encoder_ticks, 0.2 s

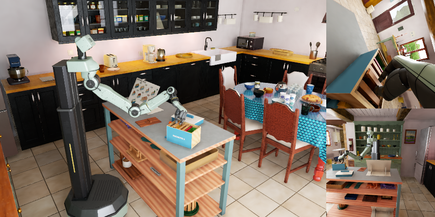R joints -4 46 77 -47 -101 14, 750 -114 150, -26 -42 -87, 78 -62 6, 4, tips 20 40 148, 21 71 150, 8 54 76, -13 52 67. Torso joints 598. Base. Camera 618 -1878 1007, 1 92 -39, 100 -1 -1
2001,2569,2928,1508,903,2210,4,20,40,148,21,71,150,8,54,76,-13,52,67,598,0,0,2048

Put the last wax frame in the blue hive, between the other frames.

1995,2568,2919,1491,906,2208,0,21,52,145,22,60,147,8,54,76,-13,52,67,598,0,0,2048
